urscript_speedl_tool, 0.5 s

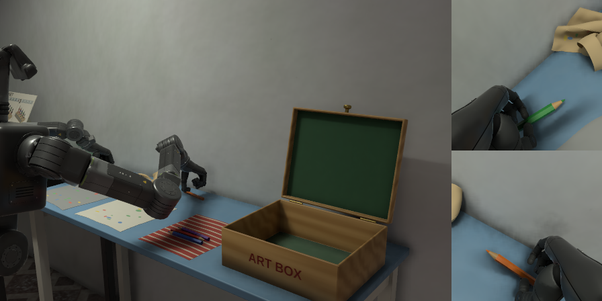R -129 593 1708, 0 100 1, 76 0 65, 14, tips 17 26 106, 17 68 108, 6 43 74, -10 40 66, -21 39 60. L -528 581 1945, 1 100 0, -72 1 -70, 2, tips 18 -34 107, 19 -56 108, 6 -44 64, -10 -42 57, -22 -41 52. Base. Camera 615, 0 25 97, 100 1 0

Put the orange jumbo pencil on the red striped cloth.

speedl(in_tool([0.000, 0.000, 0.037, 0.00, 0.00, 0.02]), a=5) # right
rq_move(217) # right
set_thumb([0.000, 0.000, 0.000]) # right
set_index([0.000, 0.000, 0.000]) # right
set_middle([0.000, 0.000, 0.000]) # right
set_ring([0.000, 0.000, 0.000]) # right
set_little([0.000, 0.000, 0.000]) # right
speedl(in_tool([0.000, 0.000, 0.000, 0.00, 0.00, 0.00]), a=5) # left
rq_move(255) # left
set_thumb([0.000, 0.000, 0.000]) # left
set_index([0.000, 0.000, 0.000]) # left
set_middle([0.000, 0.000, 0.000]) # left
set_ring([0.000, 0.000, 0.000]) # left
set_little([0.000, 0.000, 0.000]) # left
set_base([0.000, 0.000, 0.000])
